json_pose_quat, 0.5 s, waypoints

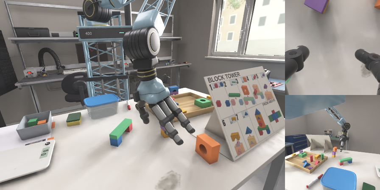R 684 216 110, -6 16 -99, 86 51 3, 81, tips 0 -53 176, 30 123 159, 0 51 178, -30 123 159. Camera 1123 102 376, -94 15 -32, 17 99 -4
{"arm": {"position": [0.684, 0.216, 0.110], "rotation": [0.064, -0.490, -0.868, -0.055], "gripper": 0.081, "thumb": [0.000, -0.053, 0.176], "index": [0.030, 0.123, 0.159], "middle": [0.000, 0.051, 0.178], "ring": [-0.030, 0.123, 0.159]}}

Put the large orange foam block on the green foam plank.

{"arm": {"position": [0.760, 0.377, 0.110], "rotation": [0.099, -0.628, -0.767, -0.084], "gripper": 0.082, "thumb": [0.000, -0.054, 0.176], "index": [0.030, 0.124, 0.158], "ring": [-0.030, 0.125, 0.156]}}
